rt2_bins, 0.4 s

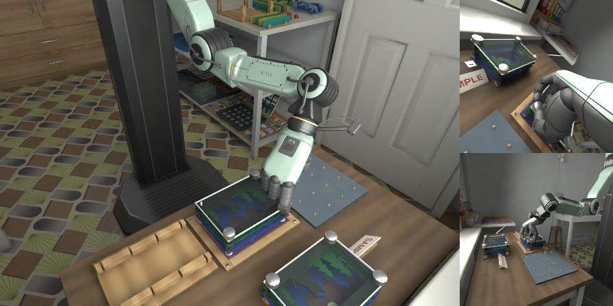R 731 -6 789, 0 0 -100, 31 -95 0, 4, tips 14 40 128, 32 73 132, 8 54 85, -13 50 75. Base. Camera 1057 -389 1304, -65 45 -61, 57 82 1

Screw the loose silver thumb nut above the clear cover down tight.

0 128 128 128 128 128 128 255 130 128 128 126 128 128 128 128 128 128 128 128 128 128 128
